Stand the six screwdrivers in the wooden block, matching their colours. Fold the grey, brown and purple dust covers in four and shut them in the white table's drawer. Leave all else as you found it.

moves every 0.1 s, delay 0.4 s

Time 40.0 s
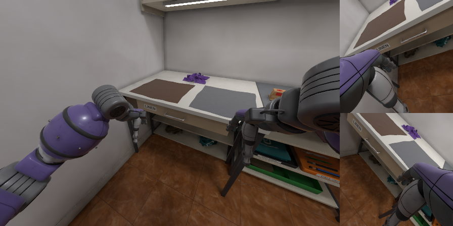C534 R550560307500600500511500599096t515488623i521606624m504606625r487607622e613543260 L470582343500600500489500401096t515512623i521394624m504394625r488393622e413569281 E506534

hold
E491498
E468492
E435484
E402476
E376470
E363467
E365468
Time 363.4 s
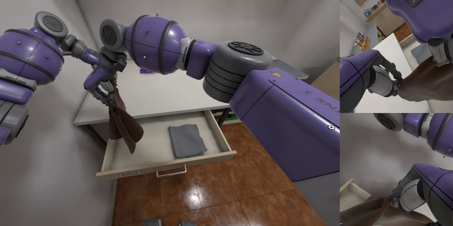C549 R444570329500600500402500479000t514539623i522548625m503548626r488547622e533527304 L438570360499600503402499479000t515449620i525445625m505464618r490457555e407545288 E500549

hold
hold
hold
hold
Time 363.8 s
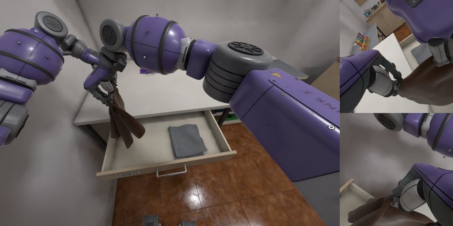C548 R444570329500600500402500479000t514539623i522548625m503548626r488547622e533527304 L438570360499600504402499479000t515449620i525445625m505464618r490457555e407545288 E500549

hold
hold
hold
hold
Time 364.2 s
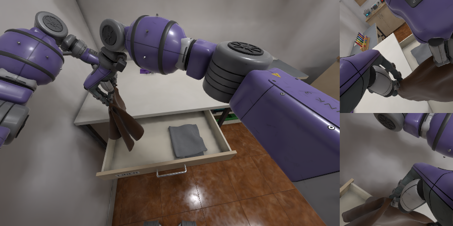C548 R444570329500600500402500479000t514539623i522548625m503548626r488547622e533527304 L438570360499600504402499479000t515449620i525445625m505464618r490457555e407545288 E500549

hold
hold
hold
hold
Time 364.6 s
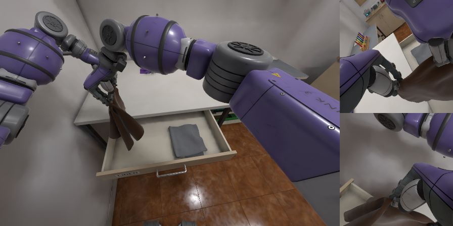C548 R444570329500600500402500479000t514539623i522548625m503548626r488547622e533527304 L438570360499600504402499479000t515449620i525445625m505464618r490457555e407545288 E500549

hold
hold
hold
hold
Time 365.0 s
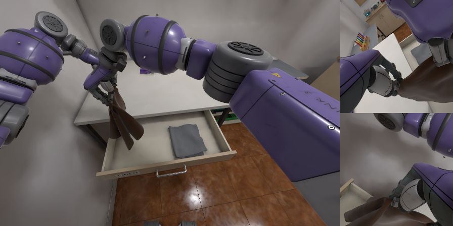C548 R444570329500600500402500479000t514539623i522548625m503548626r488547622e533527304 L438570360499600504402499479000t515449620i525445625m505464618r490457555e407545288 E500549

hold
hold
hold
hold
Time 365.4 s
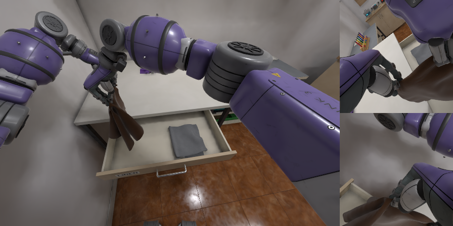C548 R444570329500600500402500479000t514539623i522548625m503548626r488547622e533527304 L438570360499600504402499479000t515449620i525445625m505464618r490457555e407545288 E500549

hold
hold
hold
hold
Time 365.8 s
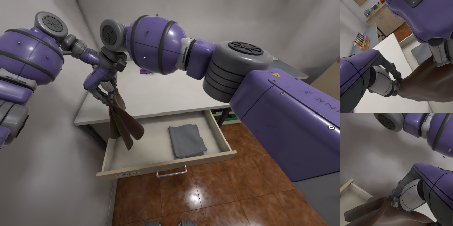C548 R444570329500600500402500479000t514539623i522548625m503548626r488547622e533527304 L438570360499600504402499479000t515449620i525445625m505464618r490457555e407545288 E500549

hold
B503499500
B509494501
B517487502
B526481502
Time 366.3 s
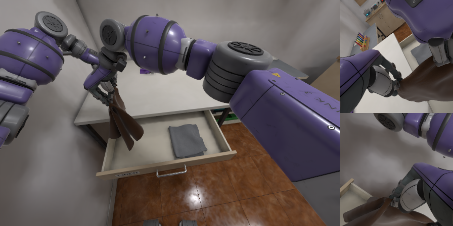C548 R444570329500600500402500479000t514539623i522548625m503548626r488547622e533527304 L438570360499600504402499479000t515449620i525445625m505464618r490457555e407545288 E500549

B535476502
B541472503
B546468504
B548466504
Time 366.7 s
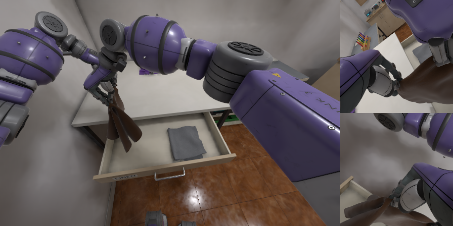C548 R444570329500600500402500479000t514539623i522548625m503548626r488547622e533527305 L438570360499600504402500479000t515449620i525445625m505464618r490457555e408545289 E500549

B548466504
B547467504
B544469504
B540473503
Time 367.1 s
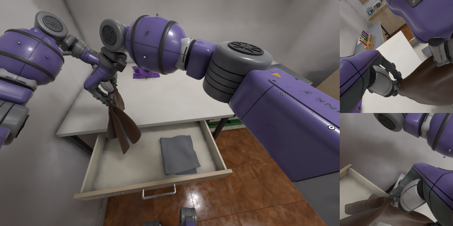C548 R444570329500600500402500479000t514539623i522548625m503548626r488547622e533527304 L438570360499600504402500479000t515449620i525445625m505464618r490457555e407545288 E500549

B534477503
B525482502
B517487502
B508494501
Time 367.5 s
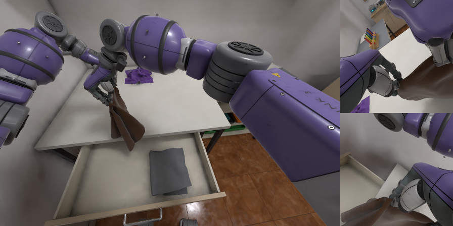C548 R444570329500600500402500479000t513540623i522548625m503548626r488547622e532527304 L438570360499600503402499479000t515449620i525445625m505464618r490457555e407545288 E500549

hold
hold
hold
hold
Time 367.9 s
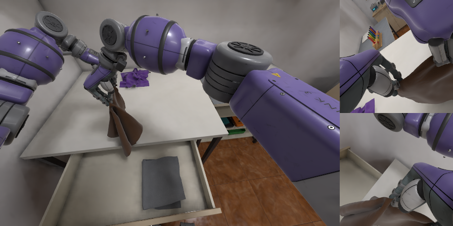C549 R444570329500600500402500479000t513540623i522548625m503548626r488547622e532527304 L437570360498600503402499479000t515449620i525445625m505464618r490457555e407545288 E500549

hold
hold
hold
hold
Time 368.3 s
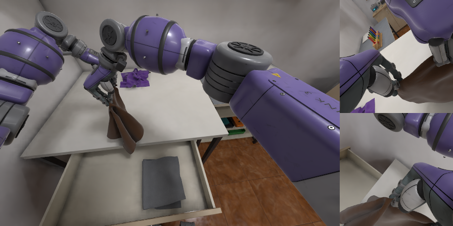C548 R444570329500600500402500479000t513540623i522548625m503548626r488547622e532527304 L438570360499600504402500479000t515449620i525445625m505464618r490457555e407545288 E500549

hold
hold
hold
hold
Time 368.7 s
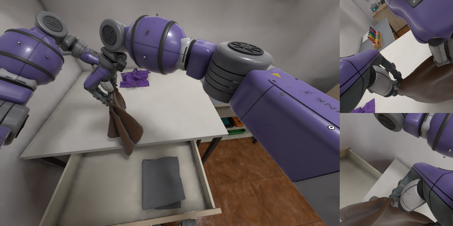C548 R444570329500600500402500479000t513540623i522548625m503548626r488547622e533527304 L438570360499600504402500479000t515449620i525445625m505464618r490457555e407545288 E500549

hold
hold
hold
hold
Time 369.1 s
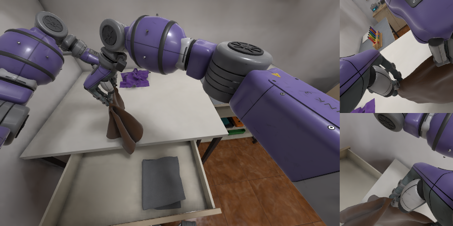C548 R444570329500600500402500479000t513540623i522548625m503548626r488547622e533527304 L438570360499600504402500479000t515449620i525445625m505464618r490457555e407545288 E500549

hold
hold
hold
hold
